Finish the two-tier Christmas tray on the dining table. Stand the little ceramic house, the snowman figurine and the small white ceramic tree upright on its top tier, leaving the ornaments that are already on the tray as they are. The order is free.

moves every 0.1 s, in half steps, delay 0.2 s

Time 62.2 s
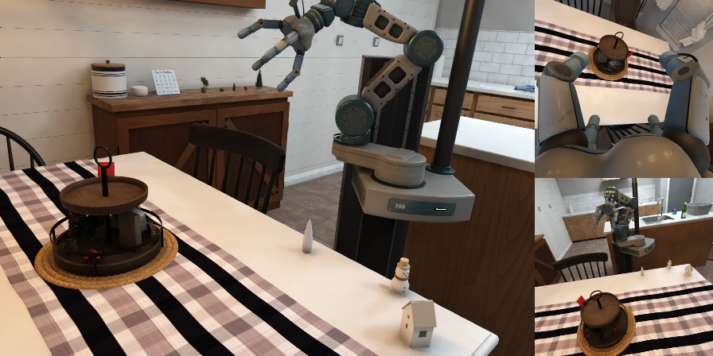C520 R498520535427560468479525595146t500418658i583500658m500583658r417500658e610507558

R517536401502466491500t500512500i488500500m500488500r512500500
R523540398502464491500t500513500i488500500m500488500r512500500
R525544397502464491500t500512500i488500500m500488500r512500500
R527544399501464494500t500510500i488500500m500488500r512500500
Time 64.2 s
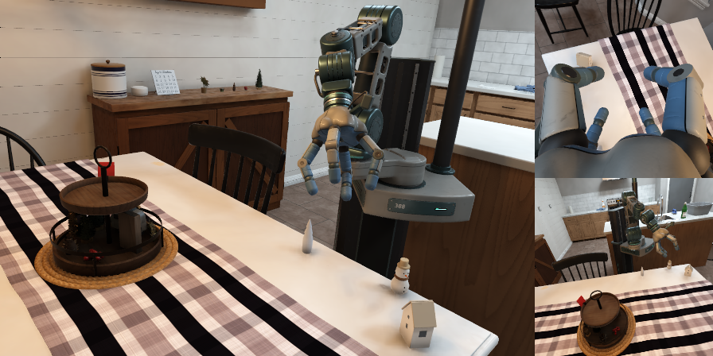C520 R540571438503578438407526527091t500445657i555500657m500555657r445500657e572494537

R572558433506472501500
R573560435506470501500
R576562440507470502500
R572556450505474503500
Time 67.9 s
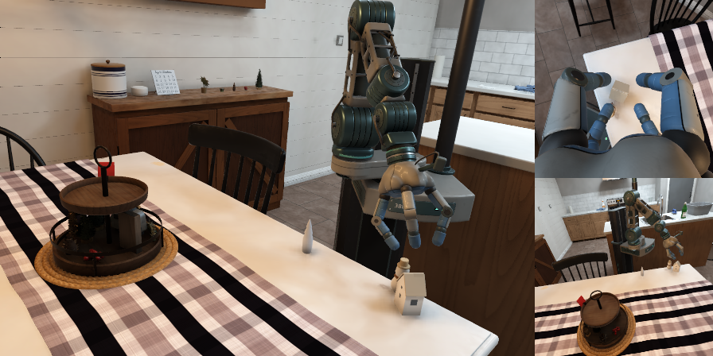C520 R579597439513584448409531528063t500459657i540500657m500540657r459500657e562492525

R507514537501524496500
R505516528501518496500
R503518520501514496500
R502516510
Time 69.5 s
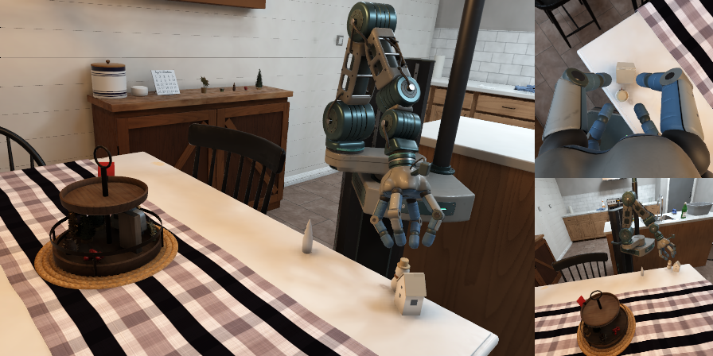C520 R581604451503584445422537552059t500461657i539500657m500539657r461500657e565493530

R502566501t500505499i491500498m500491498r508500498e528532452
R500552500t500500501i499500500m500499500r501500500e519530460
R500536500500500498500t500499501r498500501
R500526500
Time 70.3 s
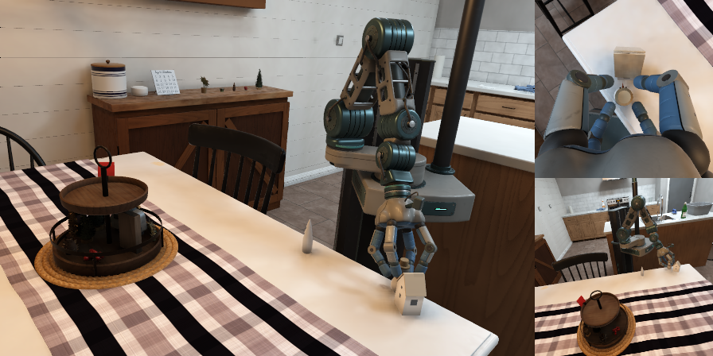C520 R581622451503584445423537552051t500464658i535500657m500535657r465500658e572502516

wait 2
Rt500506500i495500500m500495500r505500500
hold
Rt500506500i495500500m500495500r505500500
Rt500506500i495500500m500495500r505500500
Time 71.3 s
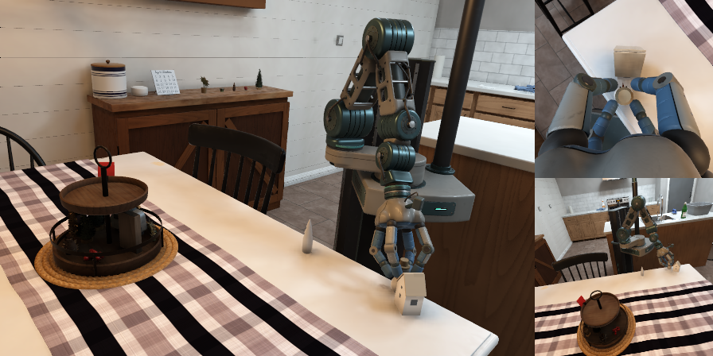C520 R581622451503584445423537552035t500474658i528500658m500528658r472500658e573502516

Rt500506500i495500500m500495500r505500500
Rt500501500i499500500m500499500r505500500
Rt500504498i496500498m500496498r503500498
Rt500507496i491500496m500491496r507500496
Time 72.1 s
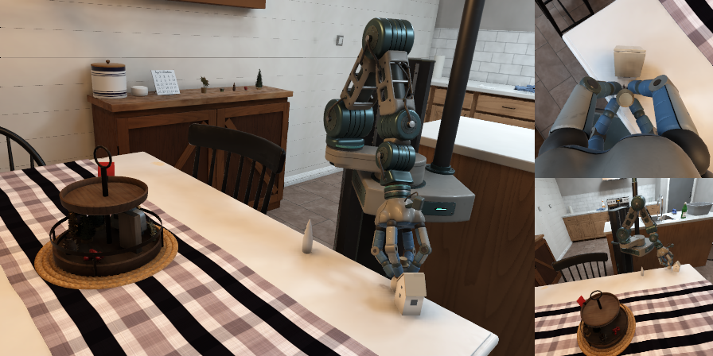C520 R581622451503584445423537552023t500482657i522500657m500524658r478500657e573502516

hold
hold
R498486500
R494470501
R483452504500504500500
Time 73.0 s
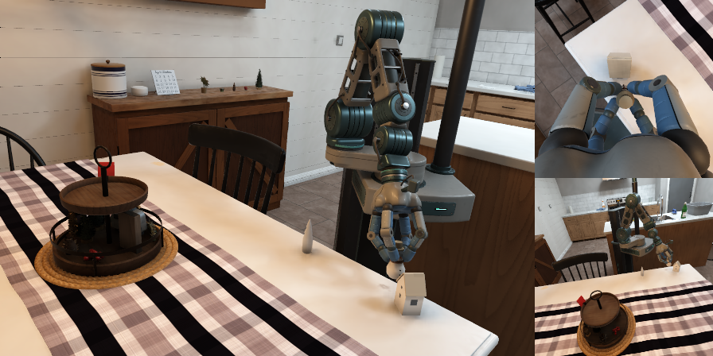C520 R576612453502584445425537554023t500482657i521500657m500523658r479500657e569497525

R412442525502518501500i490501496r511501496
R407450524502518501500i490501496r510501495
R406454527500518500500i491501496r510501495
R404458527500520500500i491501496r510501495
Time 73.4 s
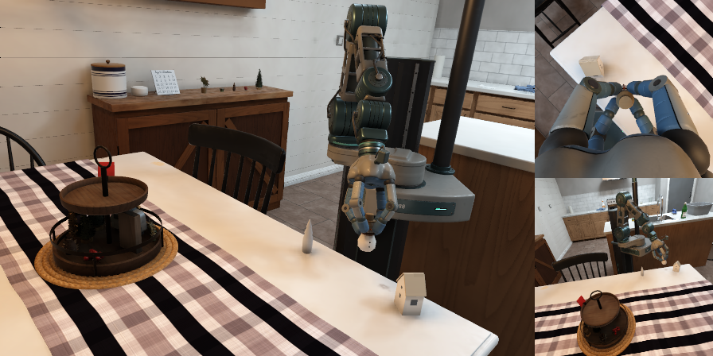C520 R558598458495584446432536564022t500482657i521500656m500523657r479500657e564493543

R402460528502520500500i491501496r510501496
R401462526502518500500i491502496r510501496
R399464526500518500500i491502496r510502495
R400466528500520502500i491502496r510502495
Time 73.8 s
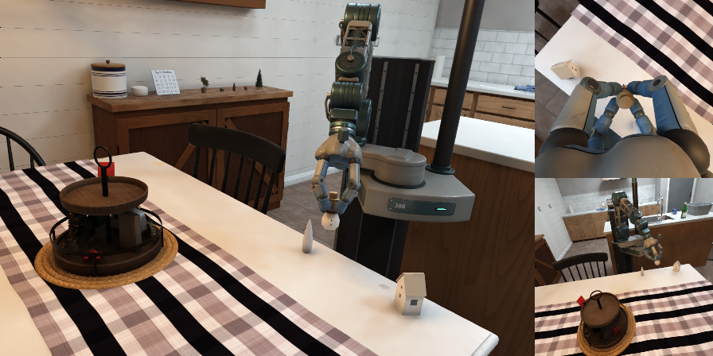C520 R538589464488585448441536572022t500482657i521500656m500523657r479500657e564492553

R400468528502520501500i491502496r510502495
R399470526502520500500i491502496r510502495
R397472527502520500500i491502496r510502495
R398474529500520500500i491502496r510502495
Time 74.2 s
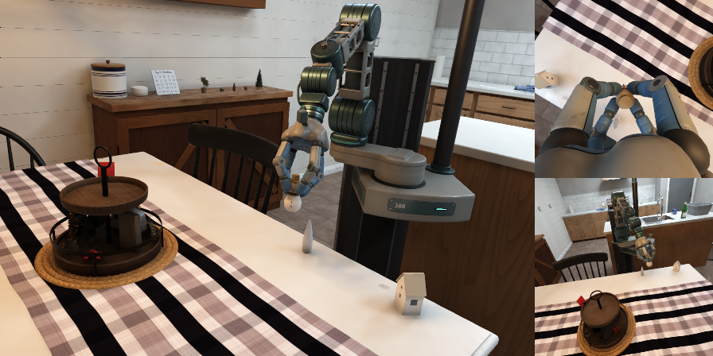C520 R517582470481585451452536580022t500482657i521500656m500523657r479500656e563492556

R400474528500520500500i491502496r510502495
R400474528502520500500i491502496r510502495
R397476527502520501500i491502496r510502495
R397478527500520502500i491502496r510502495
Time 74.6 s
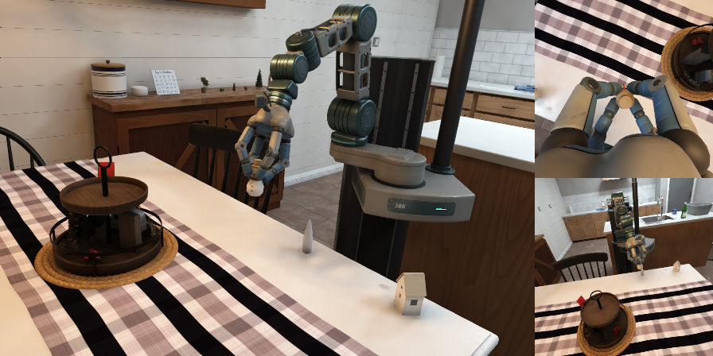C520 R495577476475585454464536586022t500482657i521500656m500523657r479500656e559493553

R397478527500520500500i491502496r510502496e455516486
R395478527500520500500i491502496r510502496e451518485
R396480529500522502500i491502496r510502496e449518484
R397482527500520502500t500506497i491502496r510502495
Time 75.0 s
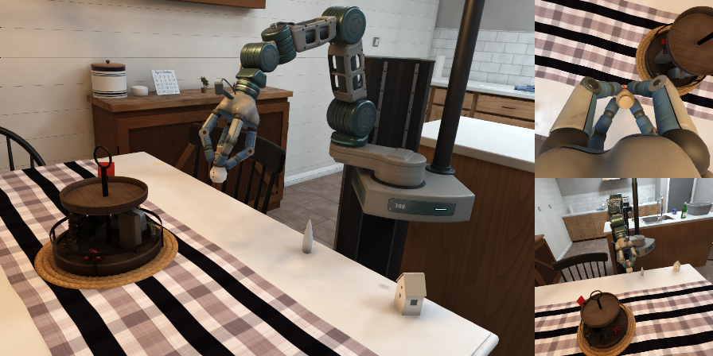C520 R473572482469586459477535591022t500482657i521500656m500523657r479500656e550495550

R395482527500520500500i491503497m499485493r510502496
R395484527500520500500i491503497m499485493r510503496
R395486525502520500500t500506498i491503497m499485493r510503496
R395486525502520501500i491503496m499485493r510503496
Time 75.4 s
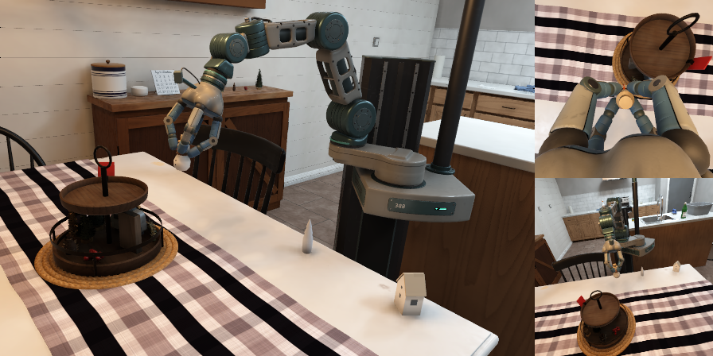C520 R451568488464586464490535593022t500482657i520500657m500523657r479500657e538499546

R397488525500520502500i491503496m499484493r510503496
R405490523500518502500i491503495r510503495e433548479
R416494520500516502500i491503496m499485493r510503495
R435498514500512502500i491503496m499485493r510503495
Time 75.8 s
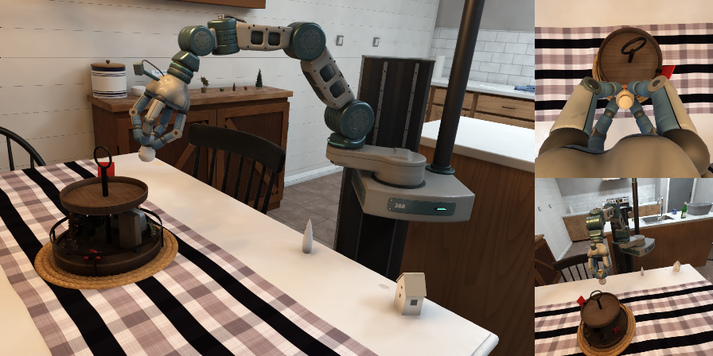C520 R429566494460587471504534594022t500482657i520500657m500523657r479500657e524507540

R452500507500510502500i492503496m499485493r510503495
R470500503i491503496m499485493r510503495
R482502500i491503496r510503495
R492502500i491503496r510503495
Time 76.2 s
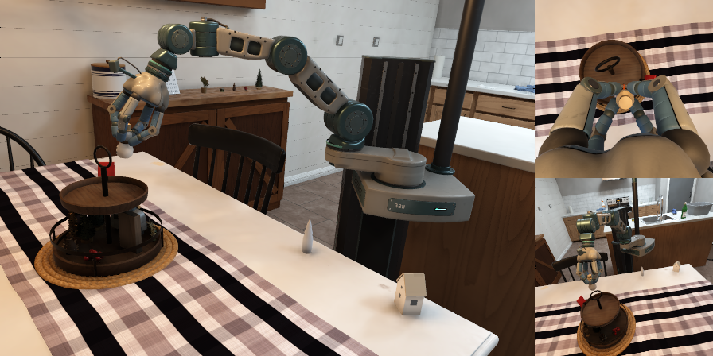C520 R417566497458587474512533594022t500482657i520500657m500523657r479500657e512516536

R496502499500502500500i492503496m499485492r510503495
Rt500505497i492503496m499485492r510503495
Ri492503496m499485492r510503495
Ri492503497m499485493r510503496
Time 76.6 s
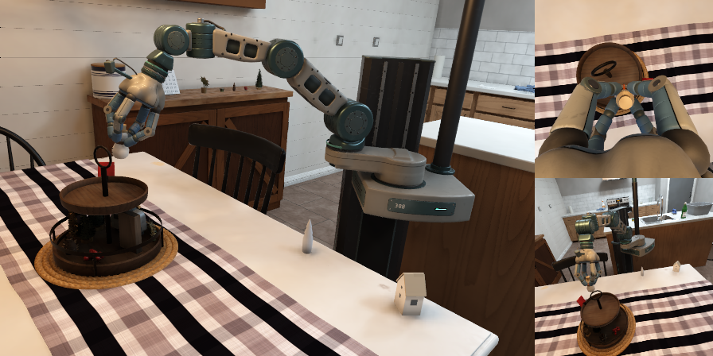C520 R415566497457587475513533593022t500482657i520500657m500523657r479500656e510518535

Rt500505498i492503496m499485493r510503495
Ri492503496m499485493r510503495
R498508499i492503496m499485493r510503495
R495522497i492503497m499485493r510503496
R490538494i492503497m499485493r510503496
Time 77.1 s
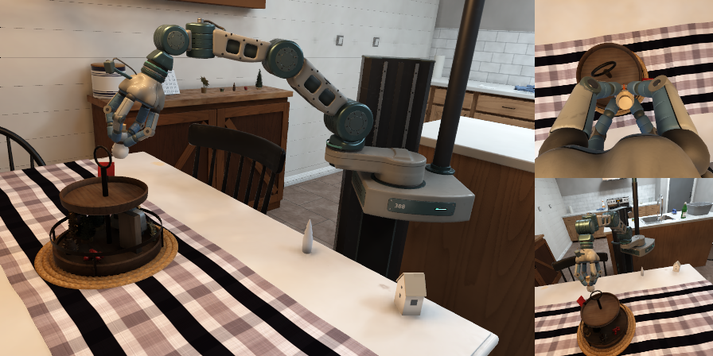C520 R415566497457587475513533593022t500482657i520500656m500523657r479500656e510518535

R488550493i492503497m499485493r510503496
R490556492t500503499i496503498m499489495r507503497
R492550494i496503498m499489495r507503497
R497542497i495503498m499489495r507503497
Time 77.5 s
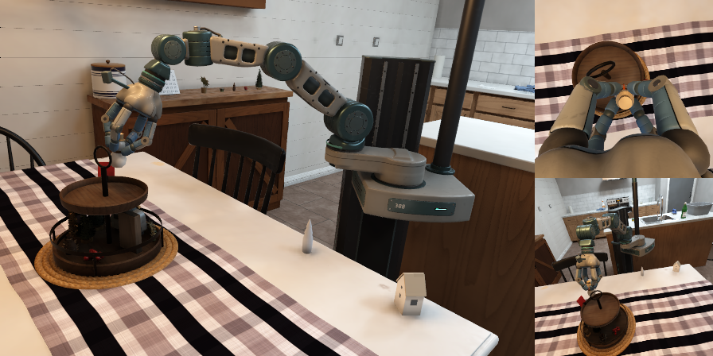C520 R413574496457587475513533593022t500482657i520500657m500523657r479500657e509520534

R498532500i495503498m499487494r507503497e499512506
R500522502i495503498m499487494r507503497
R500514502i495503498m499488495r507503497
R500508498i495503498m499488495r507503497
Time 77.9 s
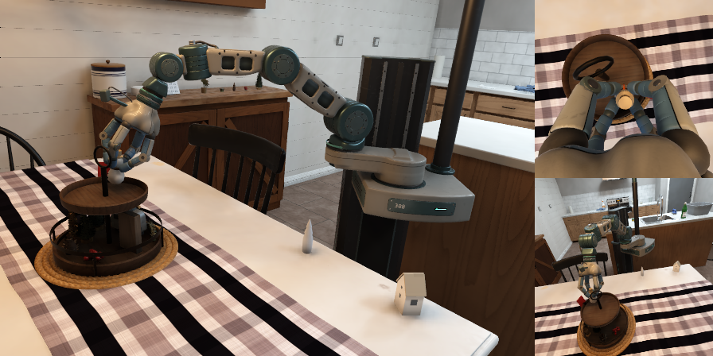C520 R412583495457587475513533593022t500482657i521500657m500523657r479500657e508522534

R501506498i495503498m499488495r507503497
R500502500i495503498m499487494r507503497
Ri495503498m499487494r507503497
Ri495503498m499487494r507503497
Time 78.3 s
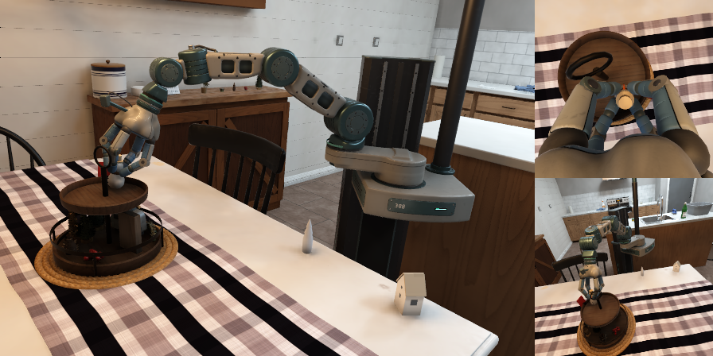C520 R412585495457587475513533593022t500482657i521500657m500523657r479500657e508523534

Ri495503498m499487494r507503497
Ri495503498r507503497
Rt500502499i496502499m499491496r505502498
Rt500501500i499501500m500497499r502501500
Rt500499500i501500500m500501500r499500500
Rt500497500i503500500m500503500r497500500
Rt500495500i505500500m500505500r495500500
Rt500487500i512500500m500512500r487500500
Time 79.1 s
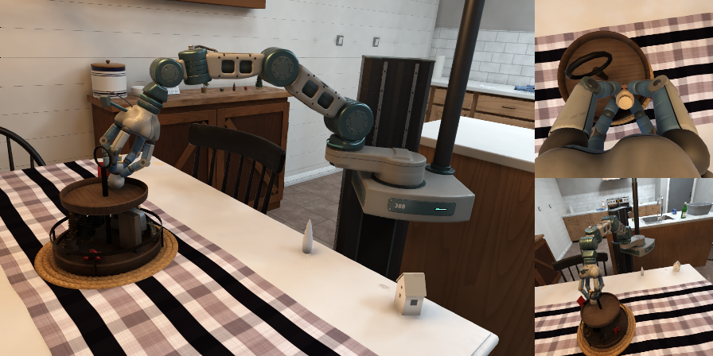C520 R412585495457587475513533593025t500481657i522500657m500524657r478500657e508523534

Ri509500500m500508500r491500500
Rm500504500
hold
hold
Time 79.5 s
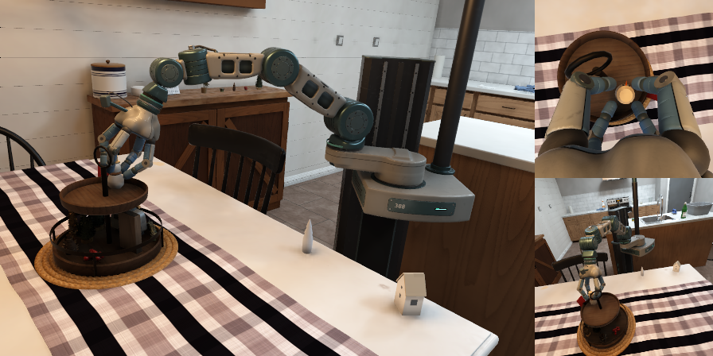C520 R412585495457587475513533593046t500468657i532500657m500534657r468500657e507523534

hold
R500490500
R502480500
R502466500
R505454503
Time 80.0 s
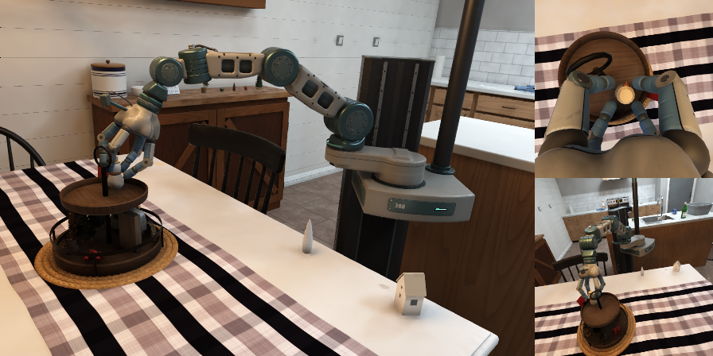C520 R412584495457587475513533593047t500467657i533500657m500533657r467500657e508523534

R510440508
R520428514
R536418522
R550418529
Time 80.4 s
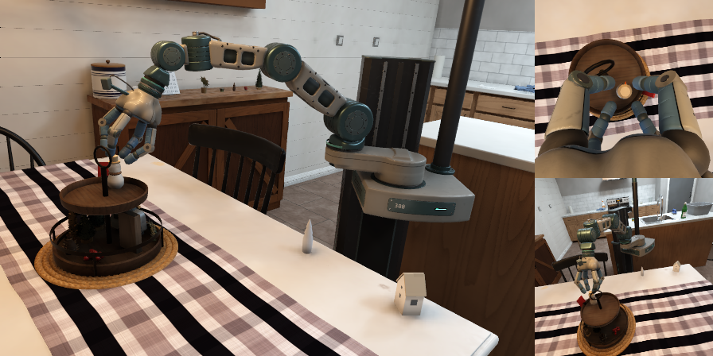C520 R413574496457587475513533593047t500467657i533500657m500533657r467500657e509520534

R557432533
R557452533e551460539
R548470528e543472535
R536480522e533480525
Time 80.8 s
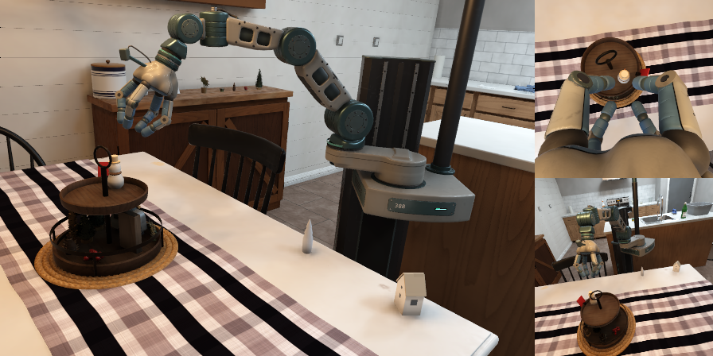C520 R423558502457587475513533593047t500467657i533500657m500533657r467500657e518510539

R522490513e520486514
R512496505
R505498503
R502498501
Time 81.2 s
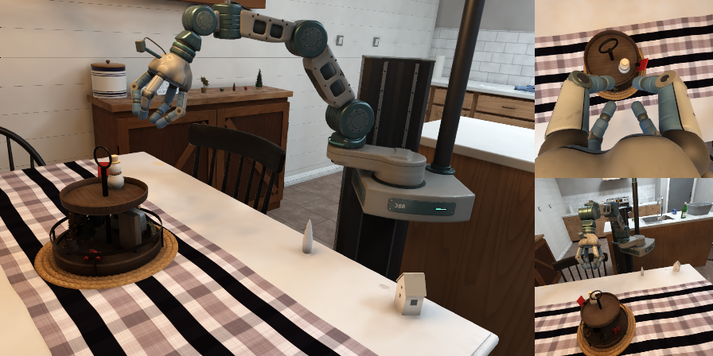C520 R430555506457587475513533593047t500467657i533500657m500533657r467500657e526505545

hold
hold
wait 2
R519498491500492500500t500488500i513500500m500512500r488500500
R539496482500486502500t500477500i523500500m500522500r477500500
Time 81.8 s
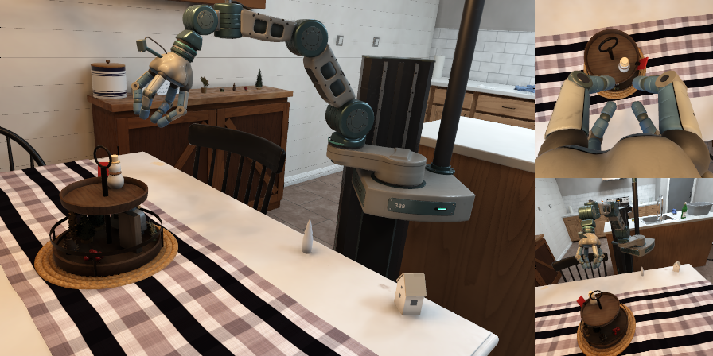C520 R430554506457587475513533593047t500467657i533500657m500533657r467500657e526505545

R561500473500480502500t500480500
R576508465502474501500r487500500
R589516458502468501500i505500500
R598520456502466501500
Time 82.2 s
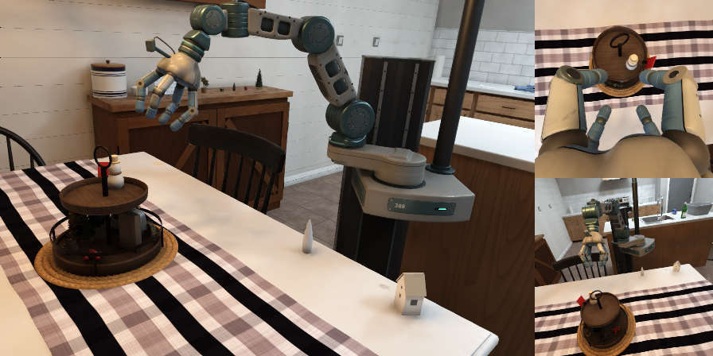C520 R438554503459586472504533594083t500448658i550500657m500550658r450500657e531502547

R602522455500464502500
R600524455500464500500m500501500
R600526453502464500500
R600528453502466501500
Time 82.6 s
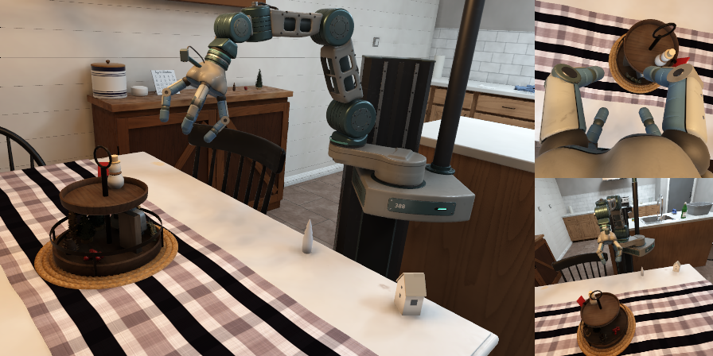C520 R458558494465586464481531593091t500445658i555500657m500555657r445500657e544496550

R602528453500464502500e534496514
R600528453500464502500e528498514
R598528456500466502500
R599528451500466502500
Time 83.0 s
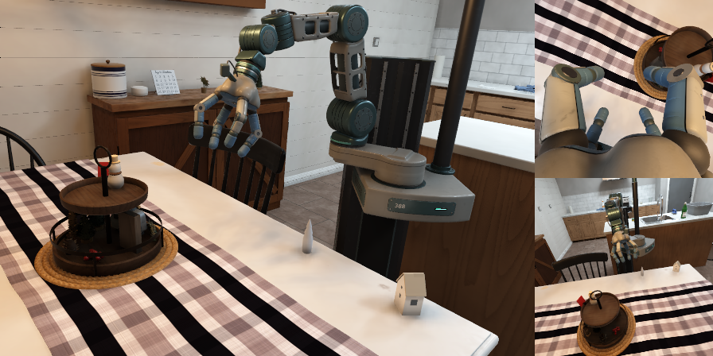C520 R479564483473586457457530585091t500445658i555500657m500555657r445500657e553494553

R599530451500464502500
R598530454500464502500
R598532454500464502500
R598532454500466502500
